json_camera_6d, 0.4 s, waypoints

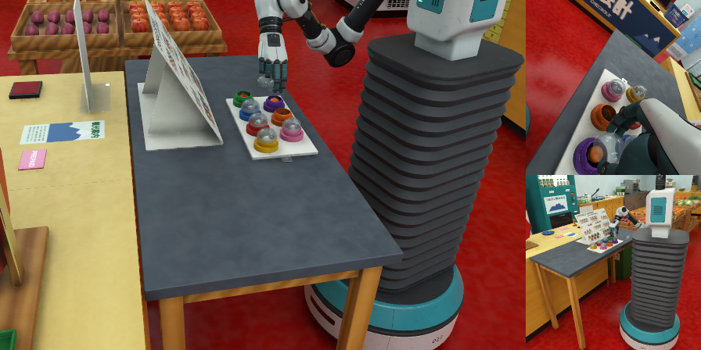R 38 -254 1418, -5 84 55, 14 55 -83, 37, tips 15 21 124, 23 72 125, 6 73 125, -10 42 56, -22 42 51. Base. Camera 1463, 5 -84 -55
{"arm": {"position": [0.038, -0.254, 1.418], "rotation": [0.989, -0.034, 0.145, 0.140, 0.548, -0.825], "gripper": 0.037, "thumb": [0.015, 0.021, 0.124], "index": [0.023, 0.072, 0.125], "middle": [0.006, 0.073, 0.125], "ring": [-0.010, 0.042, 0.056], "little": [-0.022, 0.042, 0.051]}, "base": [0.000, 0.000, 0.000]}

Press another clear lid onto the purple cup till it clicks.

{"arm": {"position": [0.037, -0.232, 1.433], "rotation": [0.989, -0.035, 0.145, 0.140, 0.548, -0.825], "gripper": 0.022, "thumb": [0.019, 0.061, 0.108], "index": [0.022, 0.051, 0.118], "middle": [0.006, 0.053, 0.117], "ring": [-0.010, 0.043, 0.056], "little": [-0.022, 0.042, 0.051]}, "base": [0.000, 0.000, 0.000]}
